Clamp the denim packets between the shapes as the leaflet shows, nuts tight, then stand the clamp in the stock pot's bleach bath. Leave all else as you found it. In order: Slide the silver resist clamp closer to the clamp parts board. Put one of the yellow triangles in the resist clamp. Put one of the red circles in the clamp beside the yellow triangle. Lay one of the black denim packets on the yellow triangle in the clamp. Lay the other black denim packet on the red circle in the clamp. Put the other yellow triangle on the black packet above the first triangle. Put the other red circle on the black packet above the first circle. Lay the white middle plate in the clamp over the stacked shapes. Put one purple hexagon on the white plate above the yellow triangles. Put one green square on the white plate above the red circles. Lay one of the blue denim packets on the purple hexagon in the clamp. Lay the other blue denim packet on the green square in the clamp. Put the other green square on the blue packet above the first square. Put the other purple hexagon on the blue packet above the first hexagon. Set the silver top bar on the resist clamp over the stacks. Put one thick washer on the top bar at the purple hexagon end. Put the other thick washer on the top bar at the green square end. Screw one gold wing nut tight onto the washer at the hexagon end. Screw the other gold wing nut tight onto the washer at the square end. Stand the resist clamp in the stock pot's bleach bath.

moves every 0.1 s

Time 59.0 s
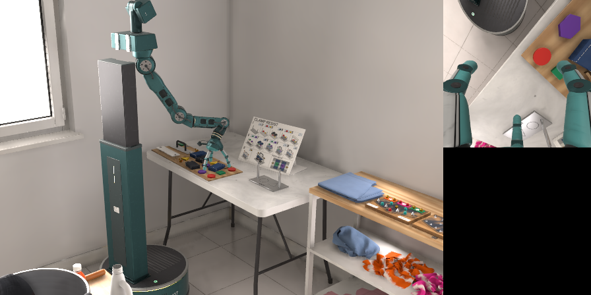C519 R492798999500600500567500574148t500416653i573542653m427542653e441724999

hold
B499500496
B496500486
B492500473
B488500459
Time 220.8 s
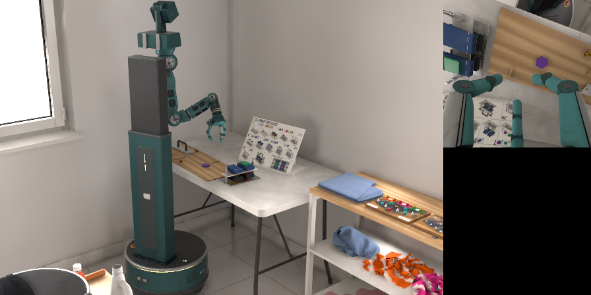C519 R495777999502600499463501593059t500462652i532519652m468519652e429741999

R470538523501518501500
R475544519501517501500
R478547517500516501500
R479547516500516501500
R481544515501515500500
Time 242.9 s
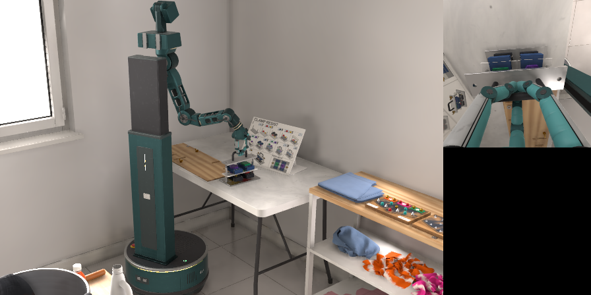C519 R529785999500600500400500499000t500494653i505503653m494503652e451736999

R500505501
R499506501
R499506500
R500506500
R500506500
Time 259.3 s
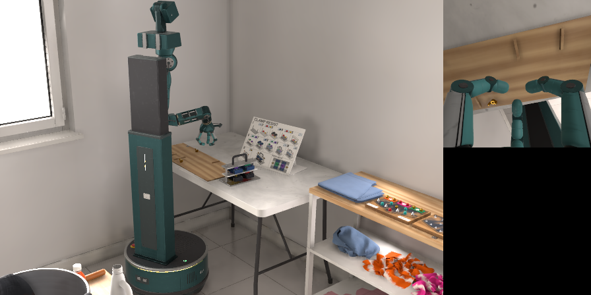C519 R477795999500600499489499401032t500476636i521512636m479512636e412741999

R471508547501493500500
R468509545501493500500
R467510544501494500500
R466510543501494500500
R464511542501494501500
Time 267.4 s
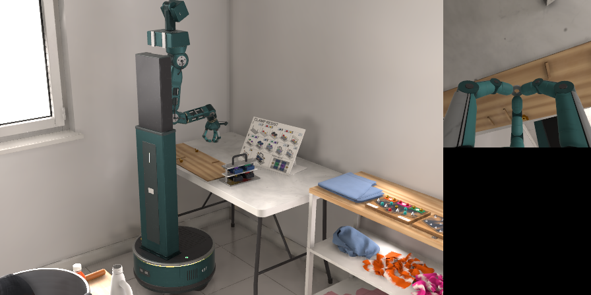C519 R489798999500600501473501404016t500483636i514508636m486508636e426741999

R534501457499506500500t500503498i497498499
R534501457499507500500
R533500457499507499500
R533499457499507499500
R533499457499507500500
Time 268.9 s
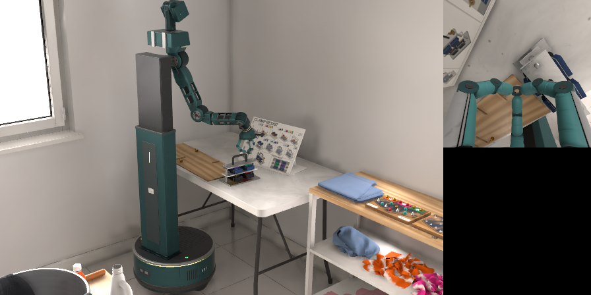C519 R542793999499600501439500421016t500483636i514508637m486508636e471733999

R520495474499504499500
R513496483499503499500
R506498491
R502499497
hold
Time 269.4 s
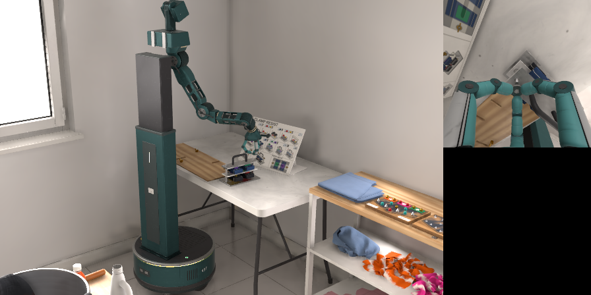C519 R548791999500600500435500424016t500483636i514508637m486508636e478729999

hold
Ri496498497m503497498
R500501500
R500506500
R500512499
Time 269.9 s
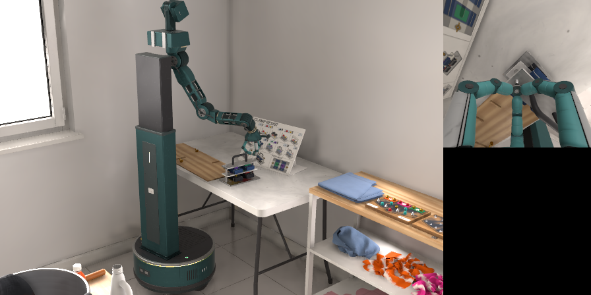C519 R548793999500600500435500424016t500483636i514508637m486508636e478729999

R500513499
R500512499
R501509500
R500506500m502497498
R500503500
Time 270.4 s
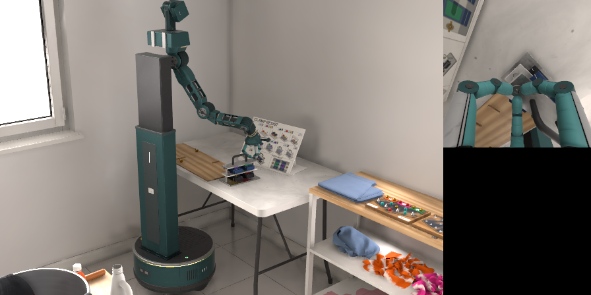C519 R549798999500600500435500424016t500483636i514508637m486508636e479728999

hold
hold
Ri497498498m501498500
Rt500501499i499499499m501499500
Rt500499500i501500500m499500500
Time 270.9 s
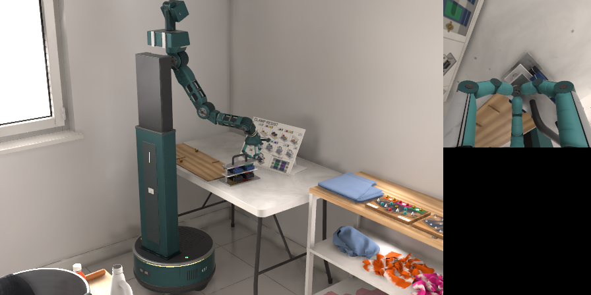C519 R549798999500600500435500424016t500483636i514508637m486508636e479728999

Rt500498500i501501500m499501500
Rt500497500i502501500m498501500
Rt500497500i503502500m497502500
Rt500494501i506504500m494504501
hold
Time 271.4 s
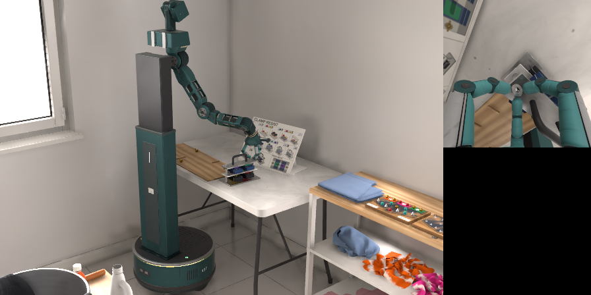C519 R548798999500600500435500424026t500478636i518511637m482510636e479728999

hold
Rt500499500m498501500
hold
hold
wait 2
Rt500502500i498499500m502499500
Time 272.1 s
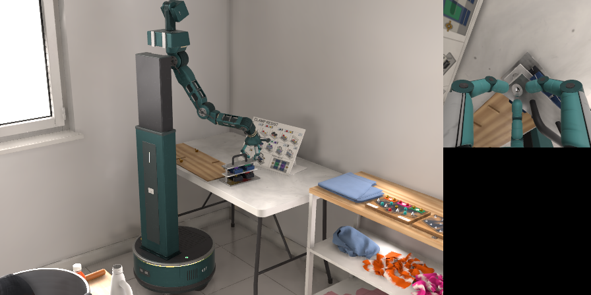C519 R548798999500600500435500424032t500476636i521512637m479512636e479728999

Rt500505498i495497497m505497497
Rt500503500i498499500m502499500
Rt500502499i497498498m502499499
Rt500506497i492495495m508495496
Rt500499500i499500500m501500500
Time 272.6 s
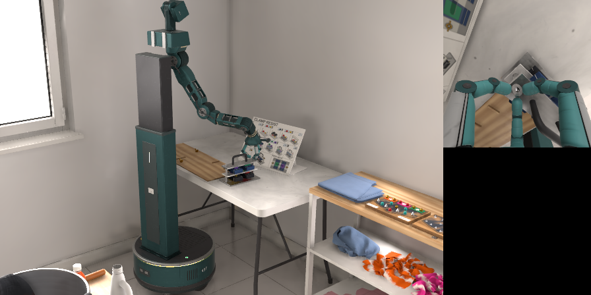C519 R548798999500600500435500424017t500482634i514508633m486508634e479728999

Rt500504498i494496497m506496497
Rt500498502i503502503m497502503
hold
Rt500498502i504502503
hold
hold
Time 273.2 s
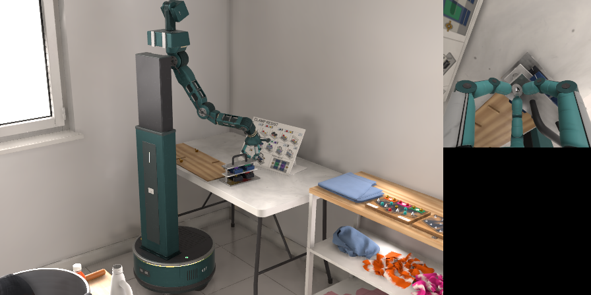C519 R548798999500600500435500424022t500480636i517510636m483510636e479728999

R500500501
R500499501
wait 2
R499500500
hold
R499500499
hold
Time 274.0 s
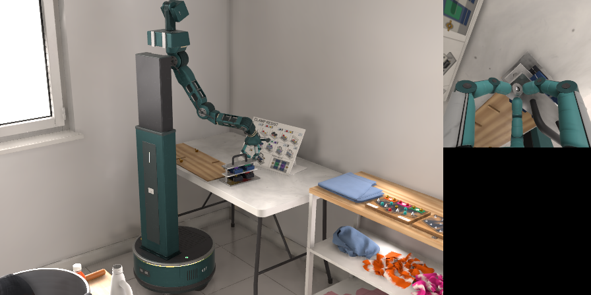C519 R548798999500600500435500424022t500480636i517510636m483510636e479728999

R501500499
hold
R501500500
R501500501
hold
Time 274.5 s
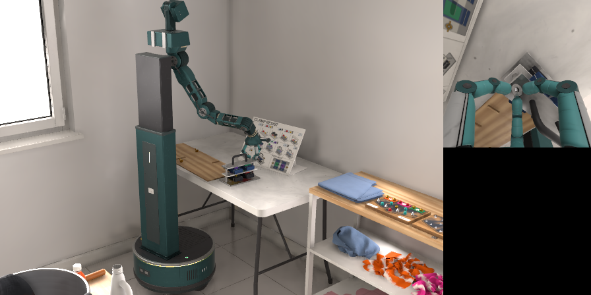C519 R549798999500600500435500424022t500480636i517510636m483510636e479728999

R500500501
R499500501
R499500500
hold
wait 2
Rt500495500i505503500m495503500
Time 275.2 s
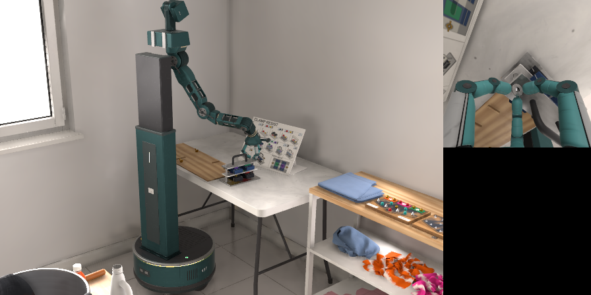C519 R549798999500600500435500424022t500480636i517510636m483510636e479728999

hold
Ri504502500m496502500
hold
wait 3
Rt500505500i496498500m504498500
hold
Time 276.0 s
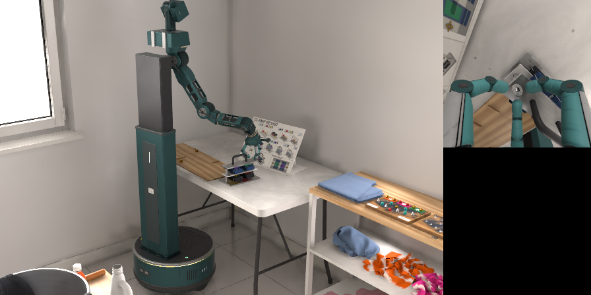C519 R549798999500600500435500424031t500476636i521512636m479512636e479728999

Rt500502499i498499499m502499499
Rt500505497i493496495m507496495
Rt500499500i499499500m501499500
Rt500504498i493496497m507496497
Rt500499502i502501503m498501503
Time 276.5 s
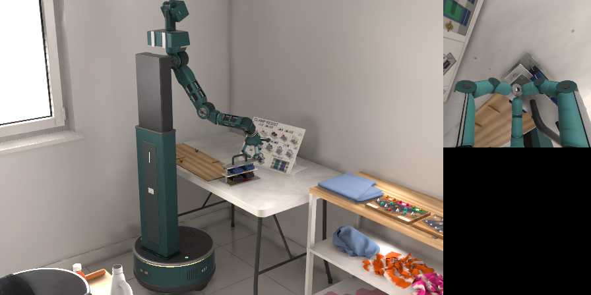C519 R549798999500600500435500424019t500481635i515509634m485509635e479728999

Rt500502500i497498499m503498499
Rt500499502i503502502m497502502
hold
Ri503502502m497502502
hold
hold
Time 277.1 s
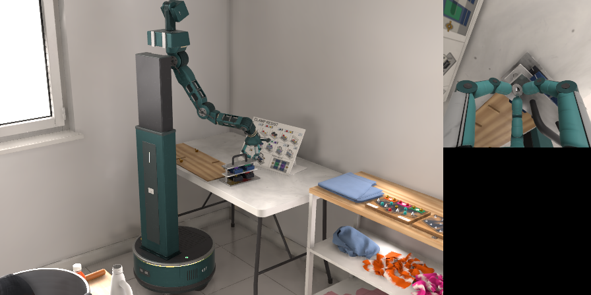C519 R549798999500600500435500424022t500481636i517510637m483510637e479728999

R500500501
hold
R500500501
R499500501
R498500500
R498500499
R499500498
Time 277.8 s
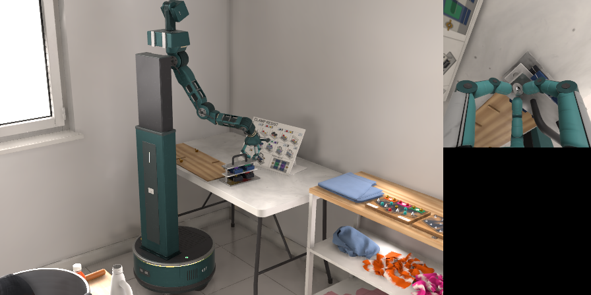C519 R548798999500600500435500424022t500481636i517510637m483510637e478728999

R501500498
hold
R502499500
hold
R501500501
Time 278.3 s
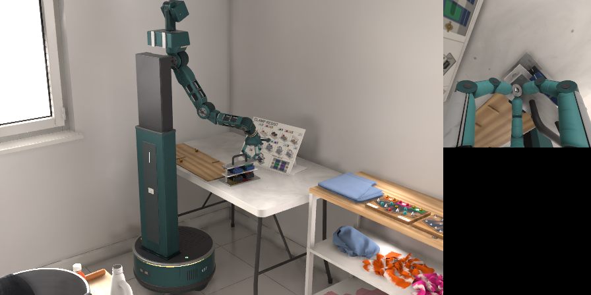C519 R549798999500600500435500424022t500481636i517510637m483510637e479728999

R500500502
R500500502
hold
R499500499
hold
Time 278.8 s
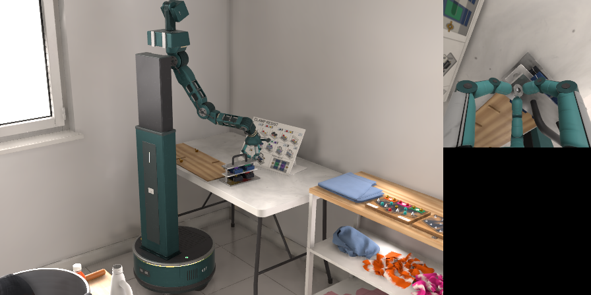C519 R549798999500600500435500424022t500481636i517510637m483510637e479728999

hold
hold
Rt500495500i504503500m496503500
hold
hold
Rt500498500
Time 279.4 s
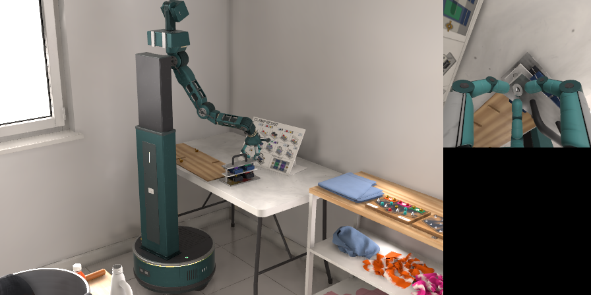C519 R548798999500600500435500424031t500476636i521512637m479512637e479728999

hold
hold
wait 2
R500497504
R501494507
R500495508
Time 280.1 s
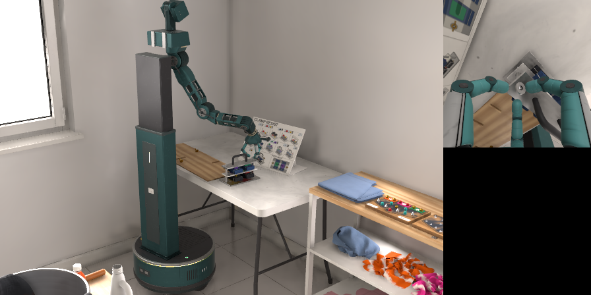C519 R549797999500600500435500424032t500476636i521512637m479512637e478729999

R499496507
R498498506
R498500504
R498501503
R498500503
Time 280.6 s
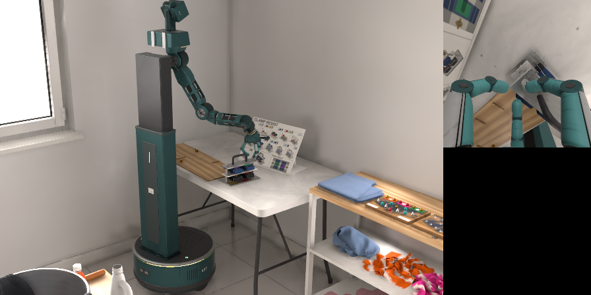C519 R548796999500600500435500424032t500476636i521512637m479512637e477730999

R498500503
R498501503
R498502503
R498502503
hold
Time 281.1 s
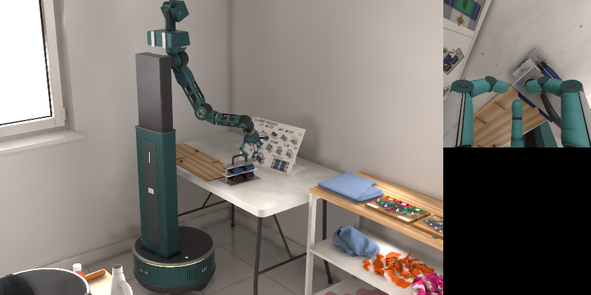C519 R547797999500600500435500424032t500476636i521512637m479512637e475731999

hold
hold
R500500501
R500501503
R499502504
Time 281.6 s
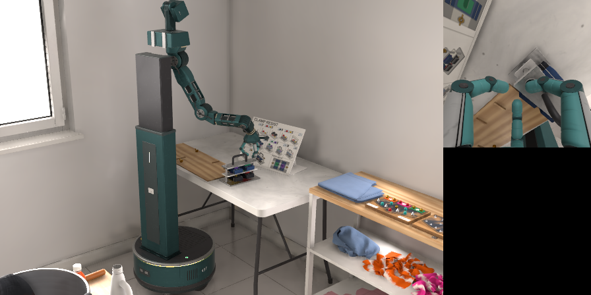C519 R547797999500600500435500424032t500476636i521512636m479512637e475731999

R499502504
R499502504
hold
R500501501
hold
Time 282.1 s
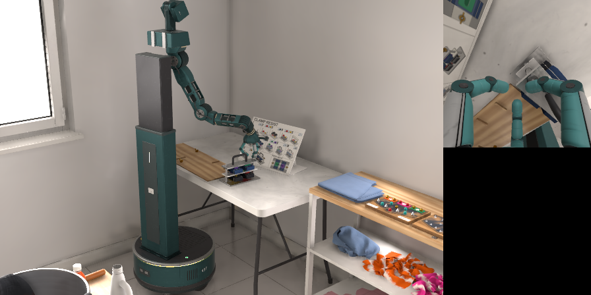C519 R546798999500600500435500424032t500476636i521512636m479512637e475731999

R500497500
R500494500
R500493497
R501492494
R502493491
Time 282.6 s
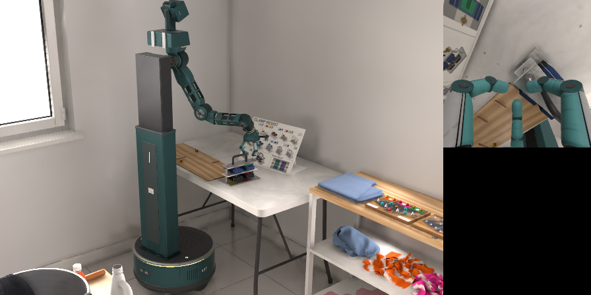C519 R547795999500600500435500424032t500476636i521512636m479512637e475731999

R503495490
R503497490
R502498493
R501499496
hold
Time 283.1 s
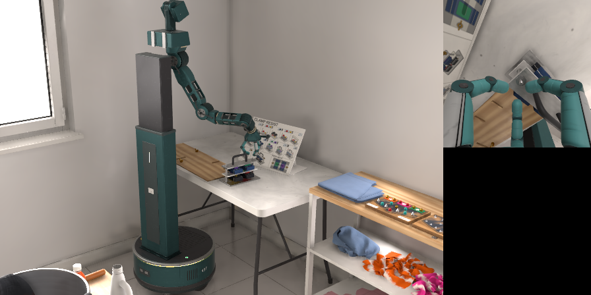C519 R548794999500600500435500424032t500476636i521512636m479512637e477730999

R500500500
hold
hold
R500495500e501494499
R500487500e501486499
R500479500e501480500
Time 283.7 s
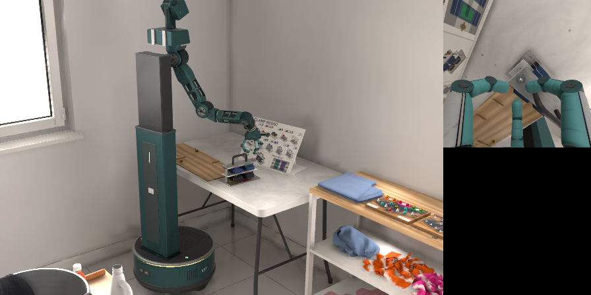C519 R548790999500600500435500424032t500476636i521512636m479512637e477727999

R499477500e500478500
R499478500e500478500
R500483500e501480499
R500492501
R500498501
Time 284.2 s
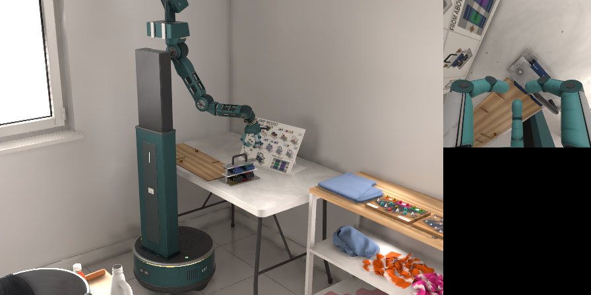C519 R548781999500600500435500424032t500476636i521512636m479512637e477717999

hold
hold
hold
R495501506500497500500t500499500i501501500m499501500
R488503514500493500500
R481505523500488500500
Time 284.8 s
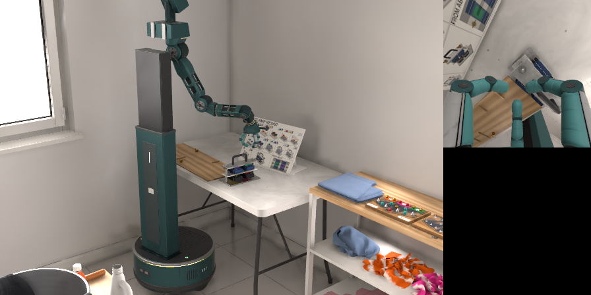C519 R546782999500600500439500421033t500475636i522512636m478512637e475719999

R475506530500485500500
R471508535500483500500
R469508537501482501500
R469508537501481501500
R470507537500481500500
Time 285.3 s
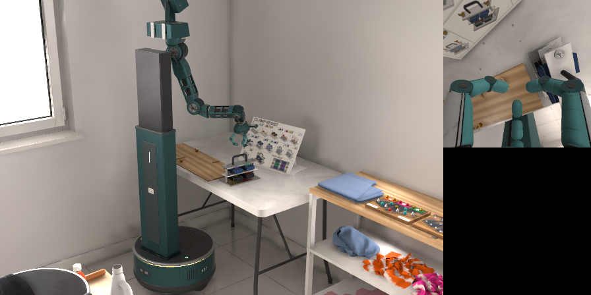C519 R530786999500600500467500406034t500475636i522513636m478513637e462725999

R469506538500481500500
R469505538501481501500
R469504538501481501500
R469502538500481500500
R468501538500481500500
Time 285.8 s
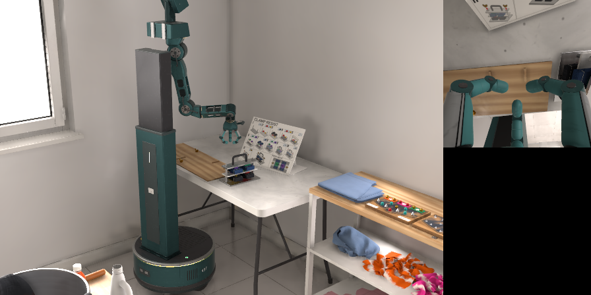C519 R513788999500600499503499400034t500475636i522513636m478513637e448728999

R469501537501482501500
R469501537501482501500
R469501538501481500500
R469503537501481500500
R470506536501482501500
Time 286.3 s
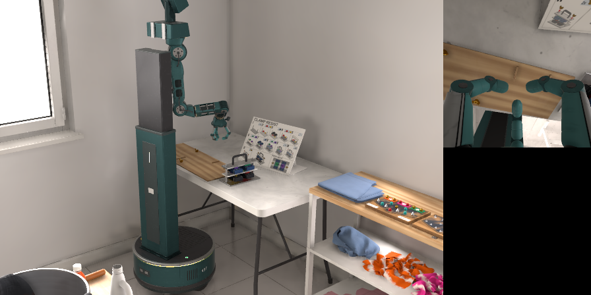C519 R496789999500600499537499407034t500475636i522513636m478513637e438729999

R471509536501482501500
R472512535500481500500
R472516534501481500500
R473519534501481500500
R474522533501481501500
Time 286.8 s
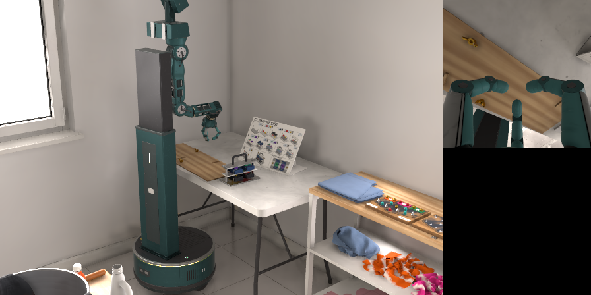C519 R480796999500600499567499426034t500475636i522513636m478513637e437729999

R474525532501482501500
R474527532501482500500
R475527532501481500500
R477525530501482501500
R479523527501484501500
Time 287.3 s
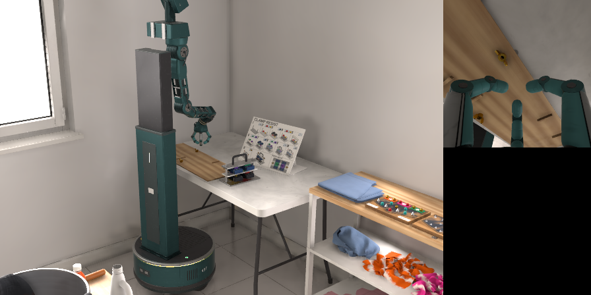C519 R466810999500600499589500454034t500475636i522513636m478513637e444729999

R484518520501488500500
R490512514500492500500
R495505507
hold
hold
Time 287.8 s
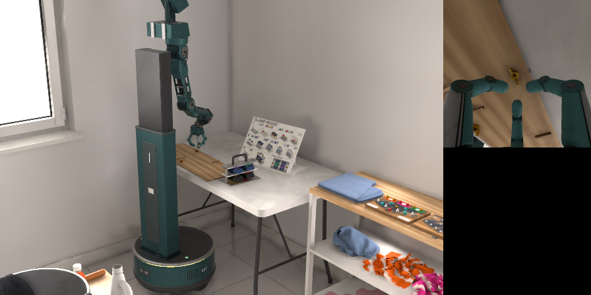C519 R461816999500600499594500465034t500475636i522513636m478513637e447727999

hold
R499502502501503500500
R498505505501505500500
R497508506501508500500
R497509506501509500500
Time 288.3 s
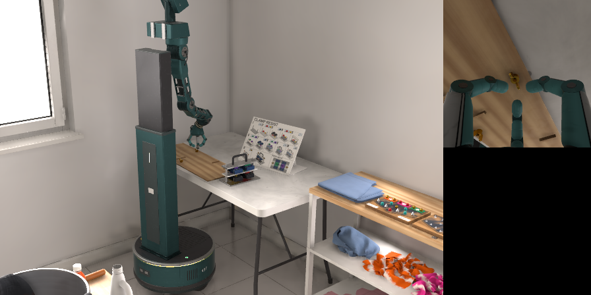C519 R460818999500600500591500459034t500475636i522513636m478513637e447727999

R497511505500507500500
R498513504500504500500
R499515502
R499515501
R499510500
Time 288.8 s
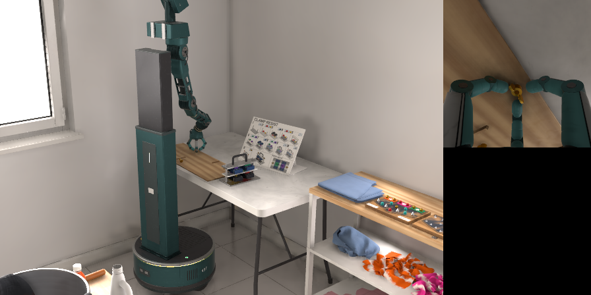C519 R459825999500600500588500452034t500475636i522513636m478513637e449726999

R500503500
hold
hold
Rt500503500i498499500m503499500
Rt500505500i496497500m504497500
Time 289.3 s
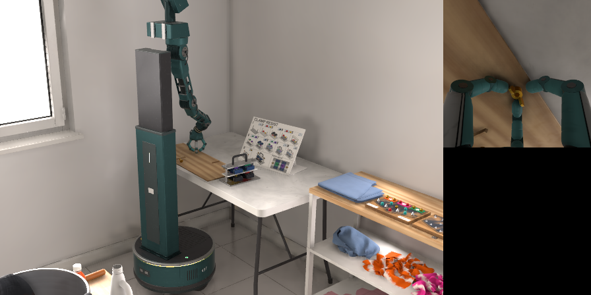C519 R459826999500600501588500452033t500475636i522513636m478512637e450725999

Rt500505500
Rt500504500i496497500m504497500
Rt500503500i496497500m504497500
Rt500503500i496497500m504497500
Rt500503500i496497500m505497500
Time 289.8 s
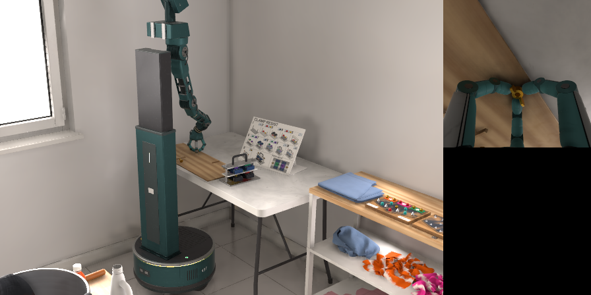C519 R459826999500600501588500452019t500482636i516509637m485509637e450725999

Rt500504500i495497500m505497500
Rt500504500i500500499m500500499
Rt500505500
Rt500505500
Rt500500499i497498499m502499499
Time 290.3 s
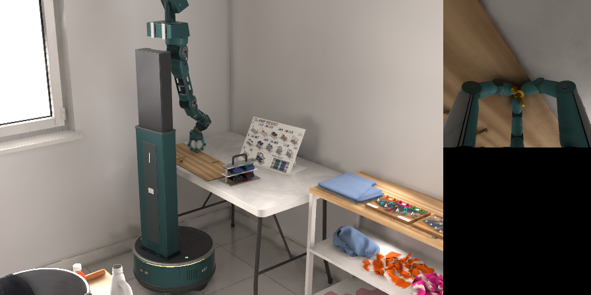C519 R459826999500600501588500452016t500487637i516509637m485508636e450725999

Rt500500498i494497497m506497497
Rt500502496i491495495m509495495
Rt500504497
hold
Rt500503499
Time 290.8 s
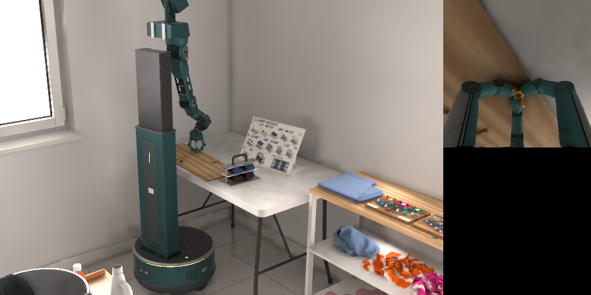C519 R459826999500600501588500452013t500487635i514508636m487508636e450725999

hold
hold
R502495494500499500500i492496495
R505488486500497500500i492496495m508496496
R508481476500494500500
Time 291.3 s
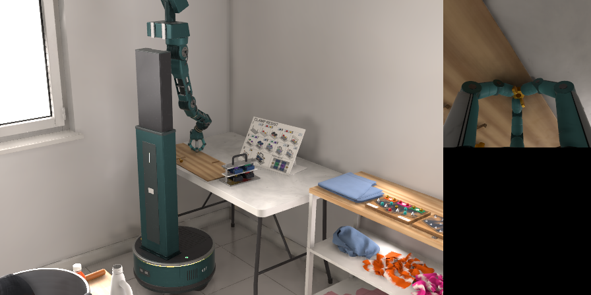C519 R460824999500600501589500454013t500487635i514508636m487508636e448727999

R511474469500492500500
R513470464500492500500
R514468461500491500500
R514468460499490500500
R514469461499491499500
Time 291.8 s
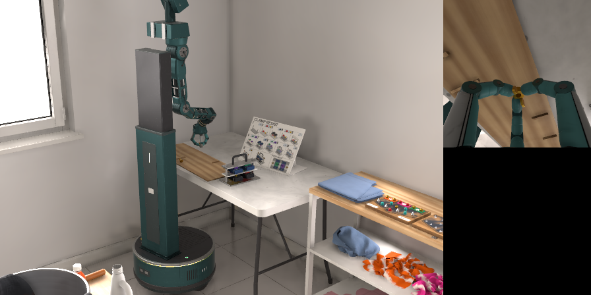C519 R467808999499600502595501469013t500487635i514508636m487508636e439729999

R513473465499492499500i492497495m508497495
R511479468499493499500i492497495m508497495
R510484472501496495500i492497495m508497495
R509487473504499491500t500502499i492497495m508497495
R510487467504499487500i491497495m508497495
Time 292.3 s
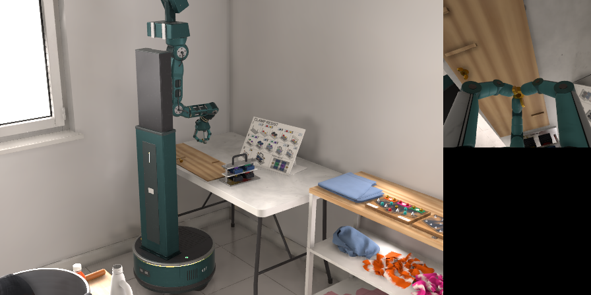C519 R473796999507600505597495478013t500487636i514508636m487507636e430729999

R512487460503497484500i491497495m508497495
R513490456500494484500i492497495m508497495
R515493454496491485500i492497495m508497495
R516496455492488489500i491497495m508497495
R516499456490487492500i491497495m508497495
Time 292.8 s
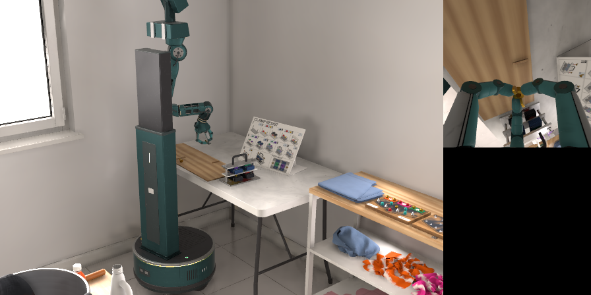C519 R481791999531595507595470491013t500487636i514508636m487507636e415726999

R517500456489486495500i491497495m508497495
R517501456488485498500i491497495m508497495
R518501455488485501500i491497495m508497495
R518500453489486503500i491497495m508497495
R519500451491487506500i491497495m508497495
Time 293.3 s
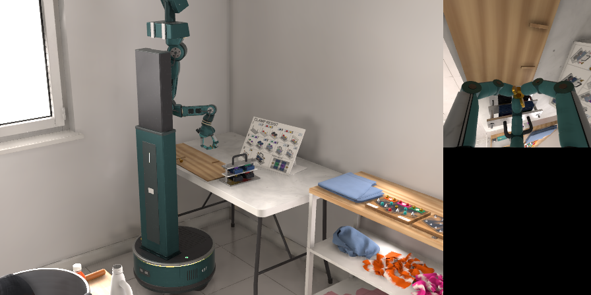C519 R490791999533595498592469523013t500487636i514508636m487507636e422728999

R520500450492488509500i491497495m508497495
R521500449494490511500i491497495m508497495
R521499449497493512500i491497495m508497495
R521499449500495513500i491497495m508497495
R520499451502497513500i491497495m508498495
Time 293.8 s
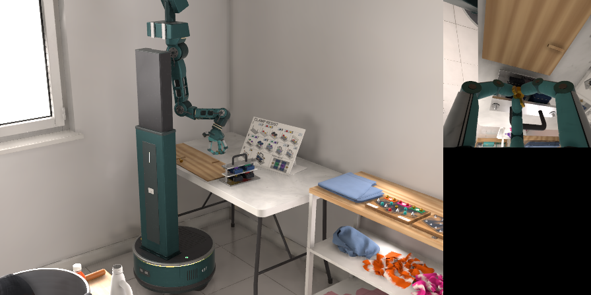C519 R500791999514599496591489539013t500487636i514508636m487507636e447729999

R517499459503499512500i491497495m508498495
R513499467503499509500i491497495m508498495
R511499470501498505500i491497495m508498496
R510499471500496502500i491497495m508498496
R509499475499495500500i491498494m508498495
